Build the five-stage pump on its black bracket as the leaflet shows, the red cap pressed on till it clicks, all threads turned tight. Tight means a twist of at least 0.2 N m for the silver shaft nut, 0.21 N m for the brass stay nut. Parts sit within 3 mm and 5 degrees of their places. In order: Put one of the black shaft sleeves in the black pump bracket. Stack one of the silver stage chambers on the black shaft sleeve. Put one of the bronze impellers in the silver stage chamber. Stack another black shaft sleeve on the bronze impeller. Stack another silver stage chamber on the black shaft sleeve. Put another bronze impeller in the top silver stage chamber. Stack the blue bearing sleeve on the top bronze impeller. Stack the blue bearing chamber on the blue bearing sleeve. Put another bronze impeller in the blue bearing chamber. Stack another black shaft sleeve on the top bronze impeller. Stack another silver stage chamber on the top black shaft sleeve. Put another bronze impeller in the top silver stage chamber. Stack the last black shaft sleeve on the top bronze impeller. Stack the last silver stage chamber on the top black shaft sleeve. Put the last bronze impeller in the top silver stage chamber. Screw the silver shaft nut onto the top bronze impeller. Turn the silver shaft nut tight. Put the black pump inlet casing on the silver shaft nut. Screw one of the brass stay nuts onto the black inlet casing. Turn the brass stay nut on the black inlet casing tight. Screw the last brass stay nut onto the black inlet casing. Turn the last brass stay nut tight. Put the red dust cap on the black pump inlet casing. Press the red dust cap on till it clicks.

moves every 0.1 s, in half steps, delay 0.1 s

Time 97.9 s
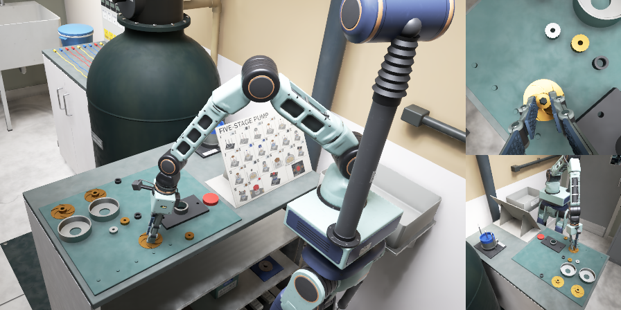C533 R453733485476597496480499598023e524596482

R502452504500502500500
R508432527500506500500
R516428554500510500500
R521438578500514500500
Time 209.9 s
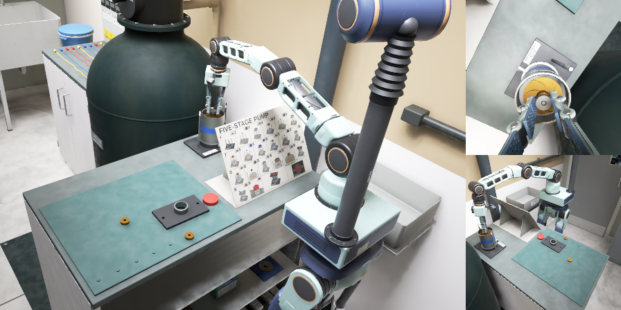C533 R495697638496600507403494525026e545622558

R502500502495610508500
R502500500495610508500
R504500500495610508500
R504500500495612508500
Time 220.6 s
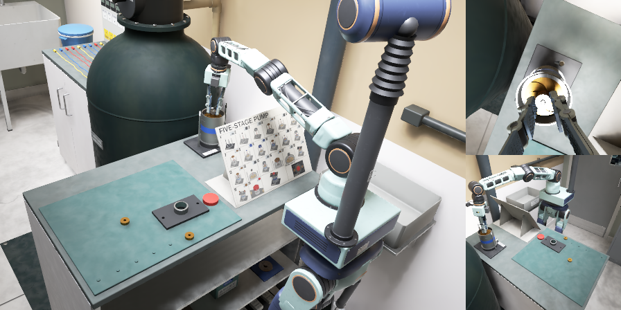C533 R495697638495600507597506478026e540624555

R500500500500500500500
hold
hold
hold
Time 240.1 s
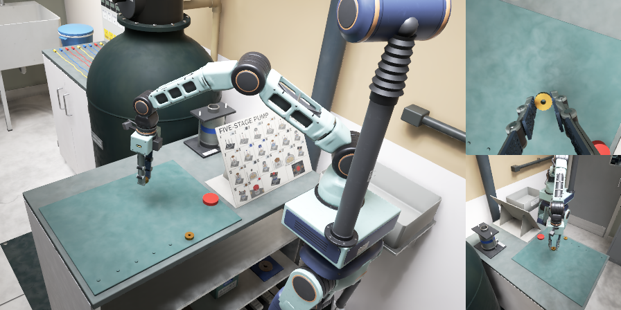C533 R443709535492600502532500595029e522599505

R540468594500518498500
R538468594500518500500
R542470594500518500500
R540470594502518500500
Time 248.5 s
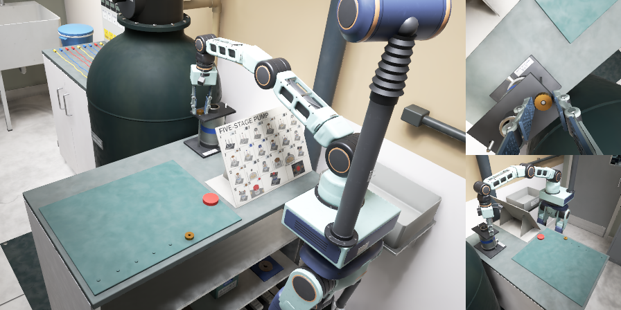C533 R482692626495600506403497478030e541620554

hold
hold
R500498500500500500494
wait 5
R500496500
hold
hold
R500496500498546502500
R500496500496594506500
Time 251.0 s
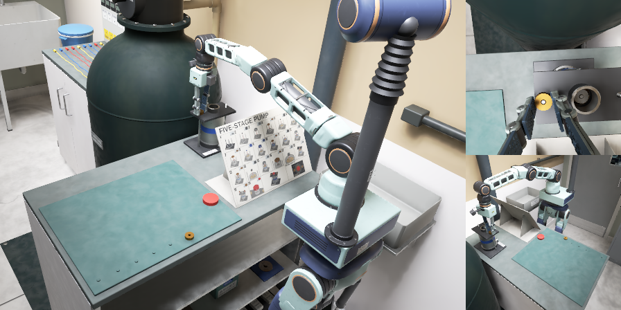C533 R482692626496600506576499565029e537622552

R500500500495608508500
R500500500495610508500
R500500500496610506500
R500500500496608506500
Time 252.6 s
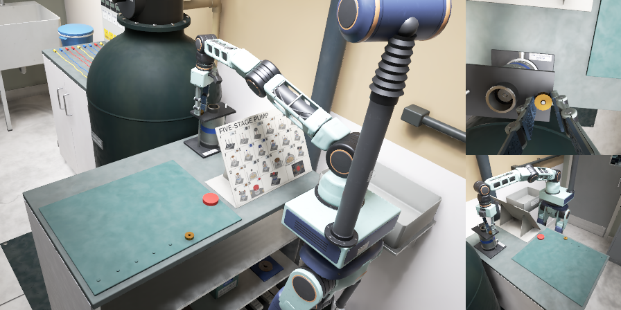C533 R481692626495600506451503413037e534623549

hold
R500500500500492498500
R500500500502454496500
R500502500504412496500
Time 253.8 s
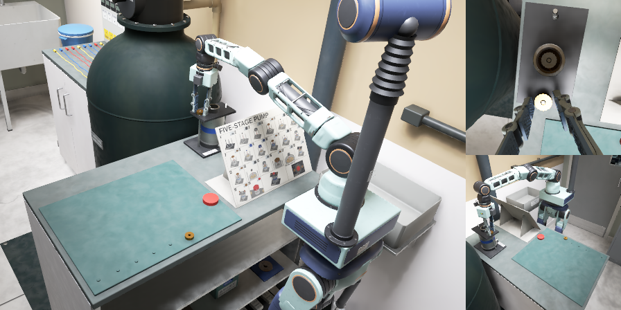C533 R482692626495600506596506474037e536622551

R500500500504392494500
R500500500504390494500
R500498500504392494500
R500500500504392494500
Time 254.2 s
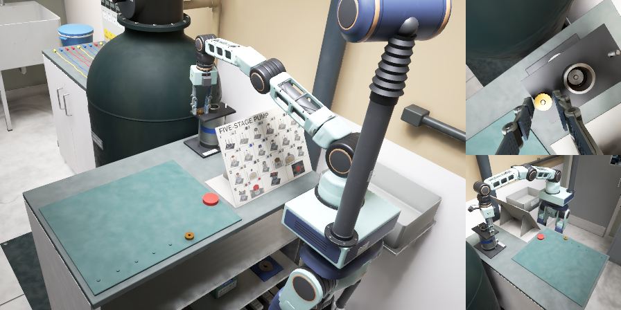C533 R482692627495600506584501554037e537622552

R500500500504390494500
R500500500504390494500
R500500500504390494500
R500500500506392495500
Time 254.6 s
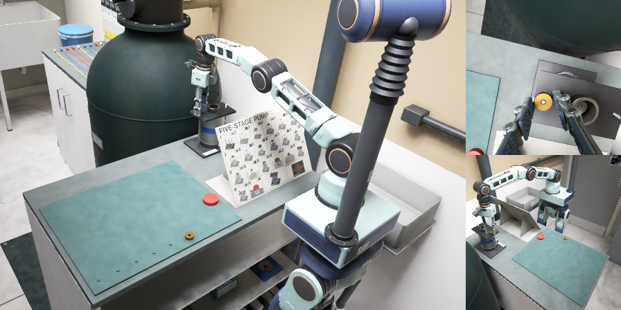C533 R482692627496600505517495598037e538622553

R500500500506390495500
R500498500504390494500
R500500500504390494500
R500502500504390494500
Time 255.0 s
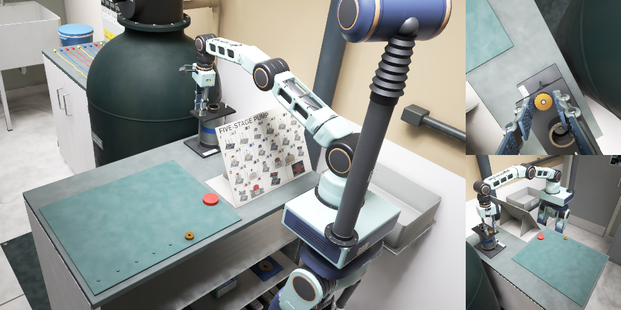C533 R482692627495600506438492578037e540620554

R500500498504390494500e498502500
R500500500504392494500
R498500500504390494500
R500500500504398494500
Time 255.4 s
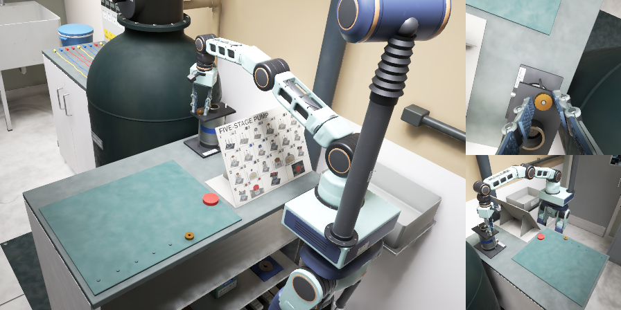C533 R482692626495600505400495507037e540621554

R500500500504436496500
hold
R500498500500496500500
R500500500500500500488
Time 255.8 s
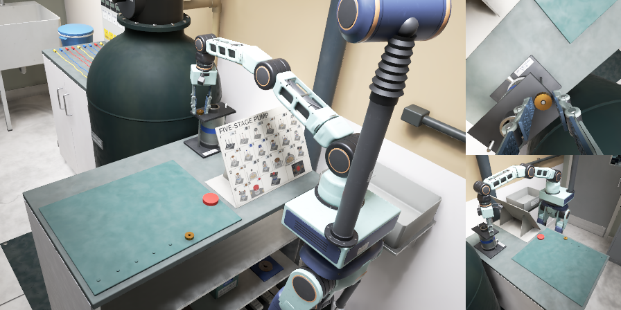C533 R482692626495600506403497478037e540621554

hold
R500500500
hold
hold
R500500500500500500494
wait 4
R500502500
hold
hold
R500502500498546502500
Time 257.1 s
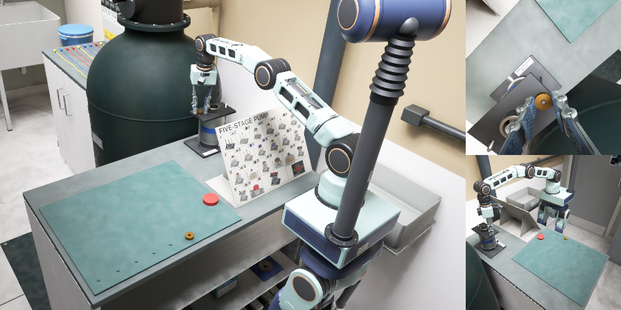C533 R482692627495600506402497478029e541620554

R500502500496592506500
R500502500496608506500
R500502500496610506500
R500502500495610508500
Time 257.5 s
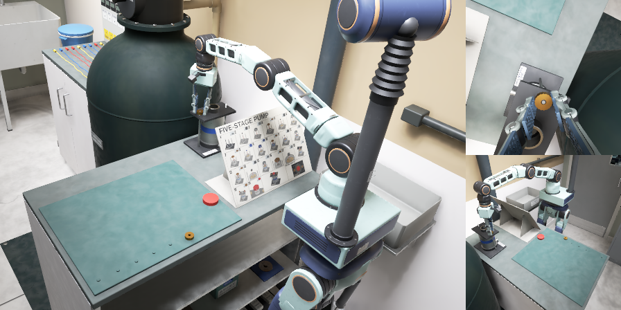C533 R482692626496600506410494543029e539621553

R500502500495608508500
R500502500496608506500
R500502500496610506500
R500502500496608506500
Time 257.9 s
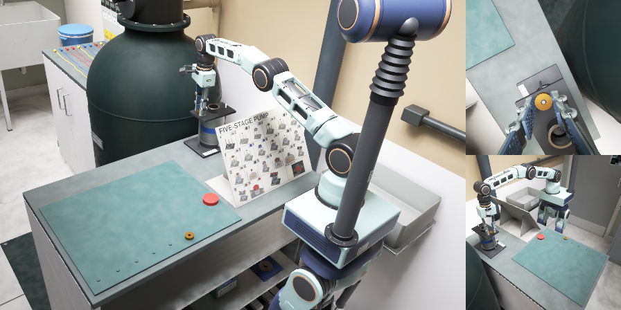C533 R482692626496600506472493596030e538620552

R500502500494608505500
R500502500494608505500
R500502500496610506500
R500502500496610506500
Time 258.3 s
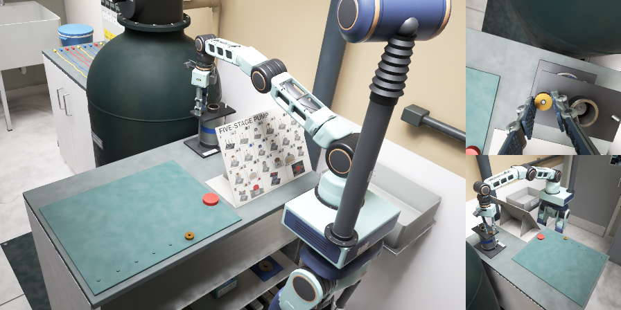C533 R482693626496600506551497586029e537622552

R500502500496610506500
R500502500496610506500
R500500500495610508500
R500500500495610508500
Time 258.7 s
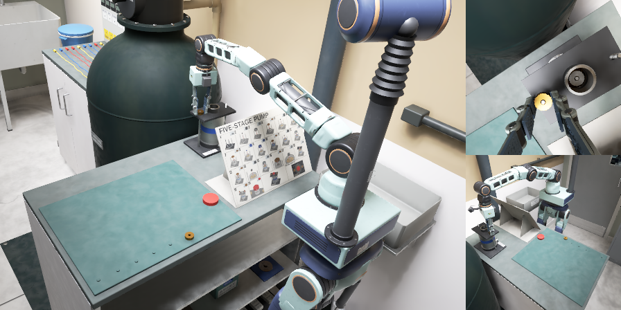C533 R482693626496600506598503519029e536621551

R500500502495608508500
R500500502496608506500
R500500502496610506500
R500500500496610506500
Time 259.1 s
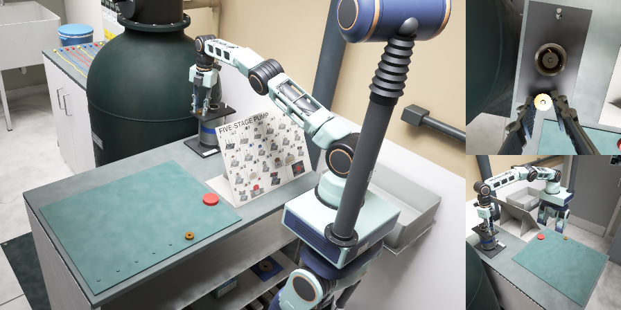C533 R481693626496600506580507440029e536623551

R502500500496610506500
R502500500496610506500
R502500500496608506500
R502500500496608506500
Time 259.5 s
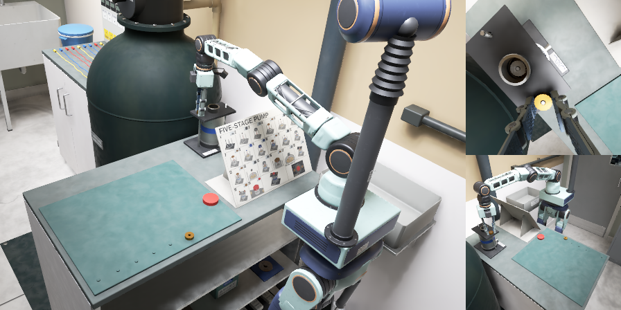C533 R481693626495600505509506401029e535623550

R502500500496602506500
R500500500498564502500
R500498500500522500510
R500498500500504500508
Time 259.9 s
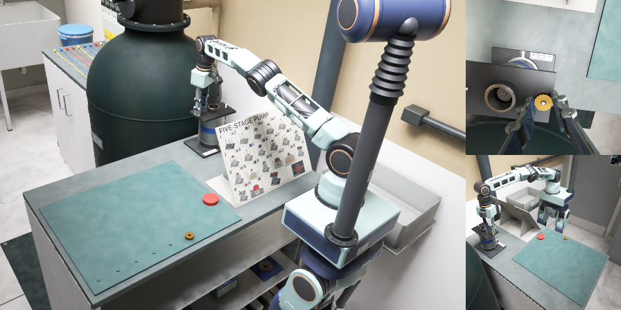C533 R481693627496600506452503413029e534623550

hold
hold
hold
hold
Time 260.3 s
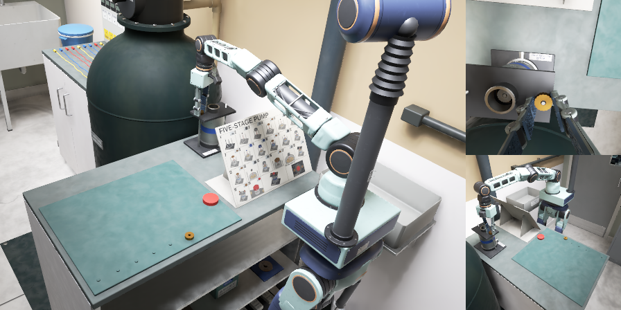C533 R482693627496600506451503413036e534623550

R500500500500492500500
R500502500502454498500e496500500
R500502500504412494500
R500500498504394494500
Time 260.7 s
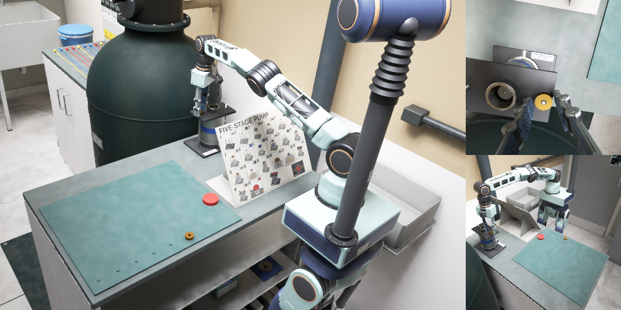C533 R482693627495600506474505404037e534623549

R500498500504392494500
R502500500504392494500
R500502500504392494500
R500500500504390494500
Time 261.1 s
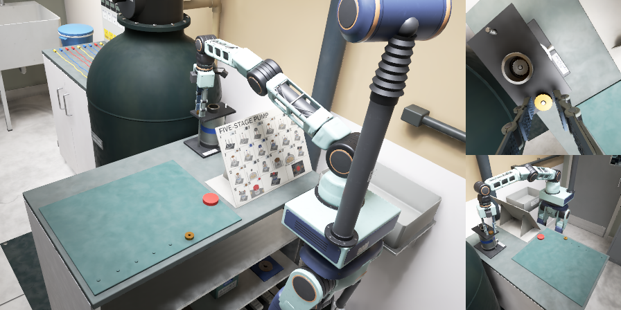C533 R482693626495600506553508416037e535622550

R500500500504390494500
R500500500504388494500
R498500500504390494500
R500498500504392494500
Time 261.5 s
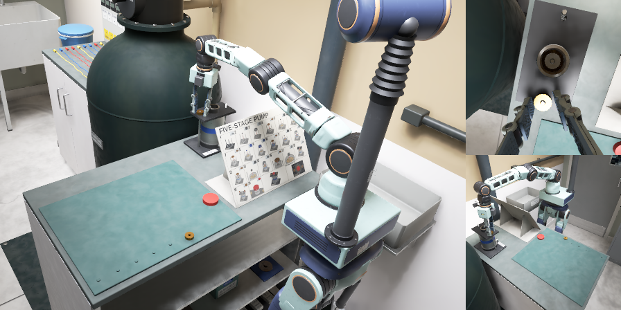C533 R482693627495600506599506484037e536622551

R502500500504392494500
R500500500504390494500
R500500500504388494500
R500500500504392494500
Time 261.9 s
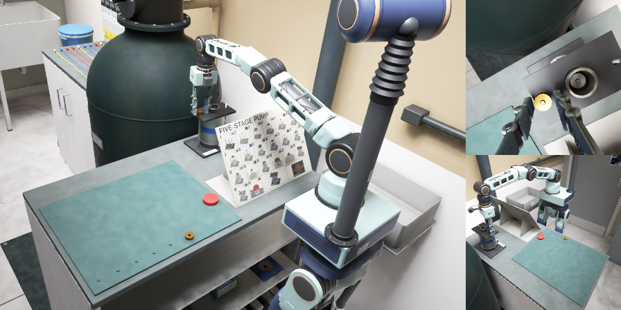C533 R482693626495600506578500562037e538622552

R500500500506392495500
R500500500506392495500e498496500
R500500498504390494500
R498502500505390492500
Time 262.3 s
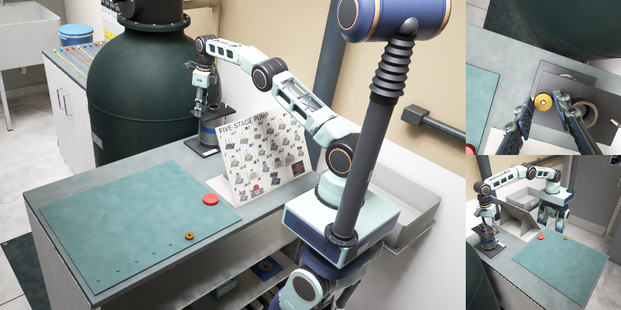C533 R482693627495600506507494600037e538621552

R500500500504390494500
R500500500504390494500
R500498500504390494500
R500500500504392494500
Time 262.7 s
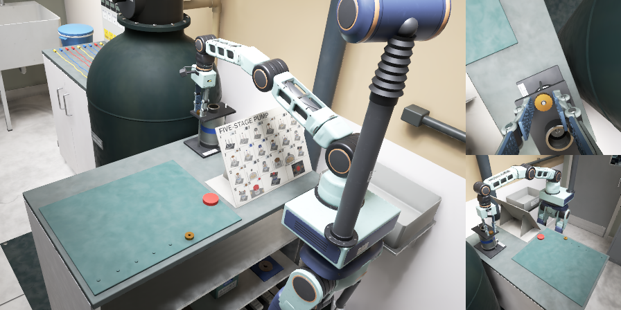C533 R482693626495600506430493571037e539622554

R500500500504390494500
R500500500504392494500
R500500500504400494500
R500500502504436496500
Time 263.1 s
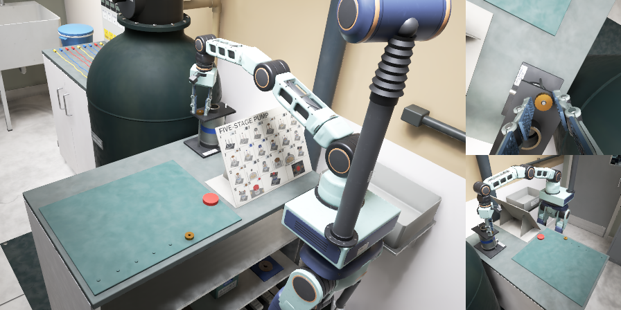C533 R482693626496600506400496497037e540622555

R500500500502478500500
hold
R500500500500500500488
hold
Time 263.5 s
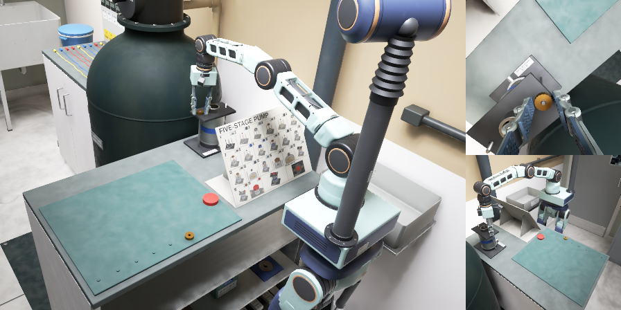C533 R482693626495600506403497478037e541621555

hold
hold
hold
hold
R500500500498548504495
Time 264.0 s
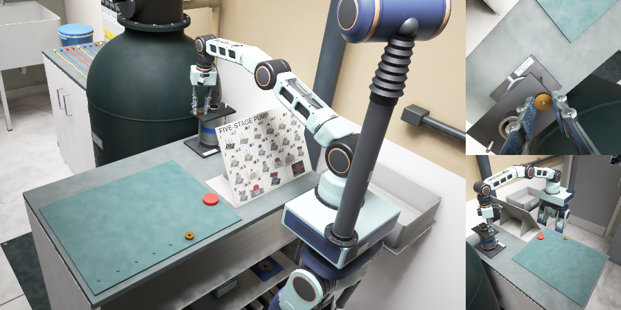C533 R482693627496600506403497478029e541621555

R500500500496594506500
R500500500494610505500
R500500500495610508500
R500500500495608508500
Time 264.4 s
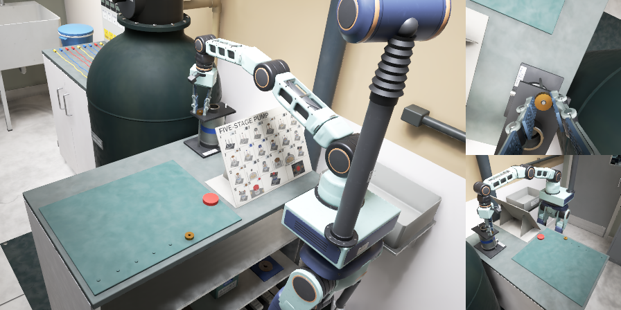C533 R482693627496600505410494543029e540621554

R500500500496610506500
R500500500496610506500
R500500500496610506500
R500500500496608506500
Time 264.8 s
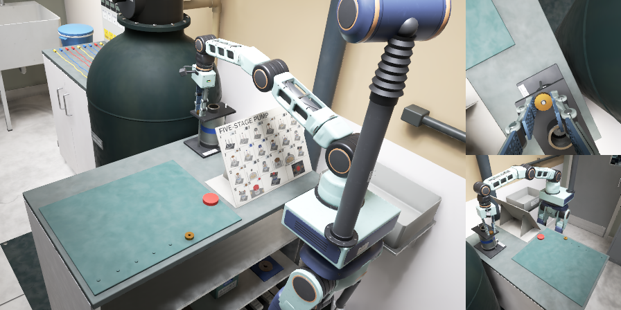C533 R482693627495600506472493596029e539621553

R500500500496608506500
R500500500496610506500
R500498500496610506500
R500498500496608506500
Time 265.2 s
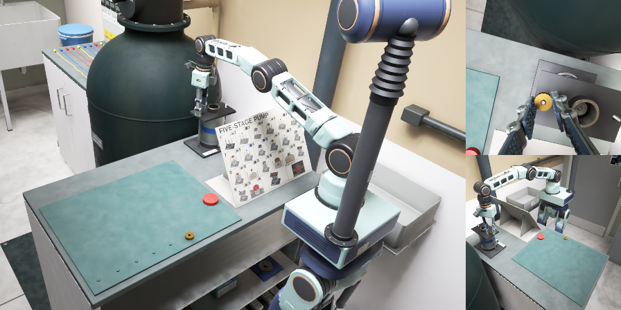C533 R482693626496600506552497585029e538622552

R500498500495608508500
R500498502495608508500e491502493
R500498502495610508500
R500498502496612506500
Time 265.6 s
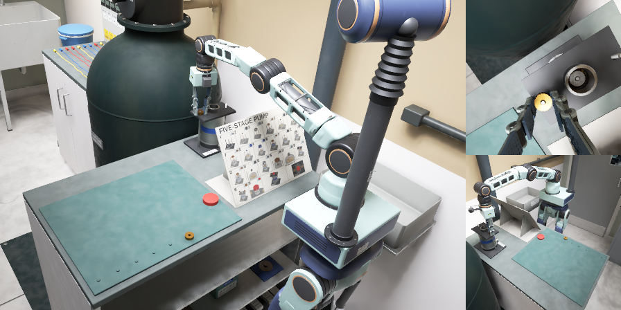C533 R482693626496600506598503519029e536622551

R500498502496608506500
R500498502495610508500
R500498502497610508500
R502498502497610506500
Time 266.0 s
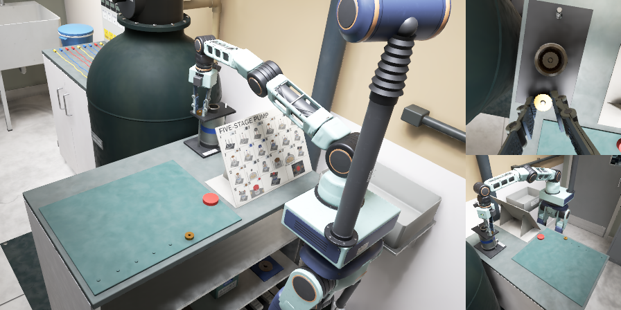C533 R481694626496600505579507440029e535623551

R502498500496608506500
R502498500496610506500
R502498500496610506500
R502498500496610506500
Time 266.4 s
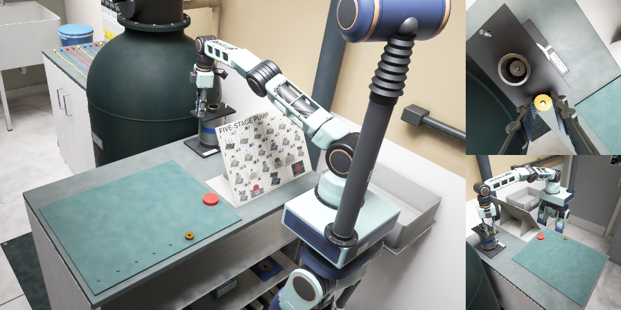C533 R481693626495600505509506401029e534623550

R502498500498602504500
R502498500498564502500
R502498500498522502510
R502498500500504502508
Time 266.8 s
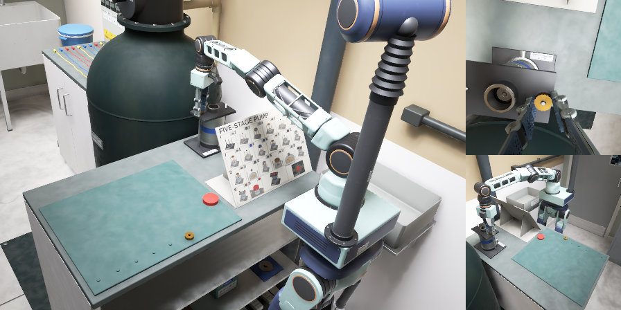C533 R481693627496600506452503413029e534623549

R500498500500500500500
hold
R500502500500492500500
R502502500502454498500
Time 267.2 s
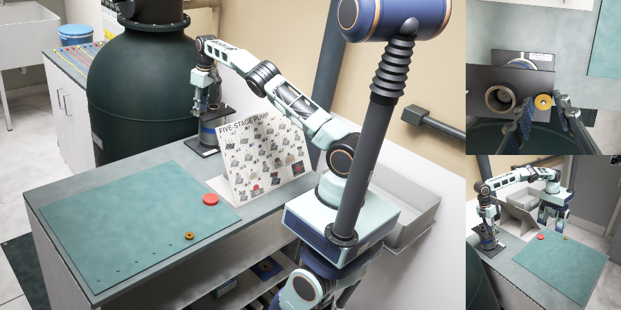C533 R481693627495600506452503412037e534623549

R500500498504412494500
R500500500504394494500
R500500500504390494500
R500500500504390494500
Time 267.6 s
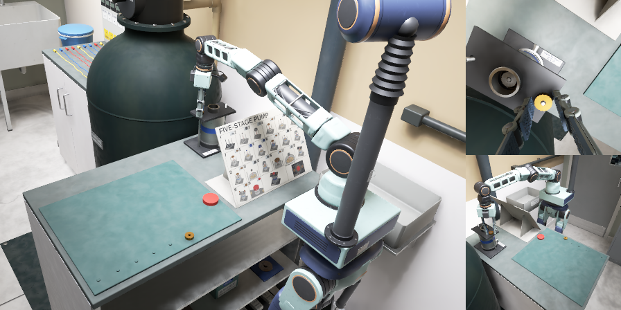C533 R482693627495600506514507401037e535622550

R498500498504390494500
R500500500504392494500
R502500500504390494500
R500500500504388494500
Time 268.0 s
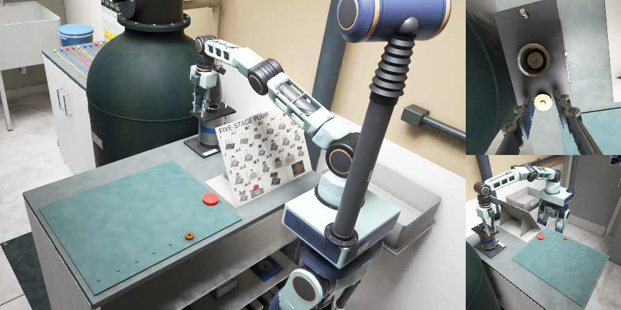C533 R482693627495600506583507445037e536622551

R500500500504392494500
R500500500504390494500
R500500500504390494500e500500496
R500500500504392494500
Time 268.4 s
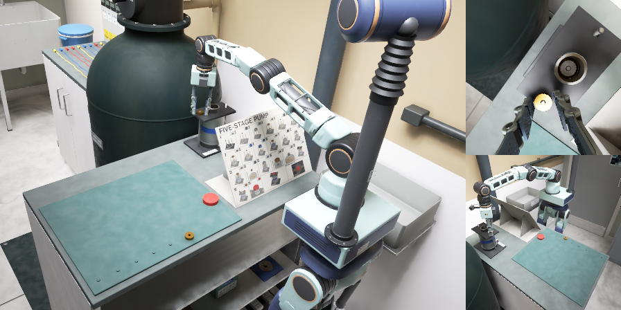C533 R482693627495600506597503525037e537622551

R498500500504392494500
R500500500504392494500
R500500500506388495500
R500500500506388495500
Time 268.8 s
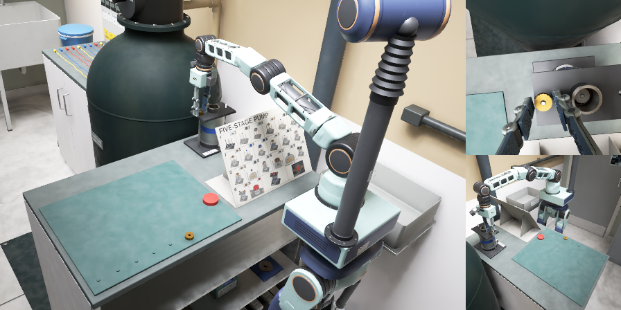C533 R482693627495600506546497589037e538621552

R500500500504392494500
R500500500504390494500
R500500500504392494500
R500498498504390494500
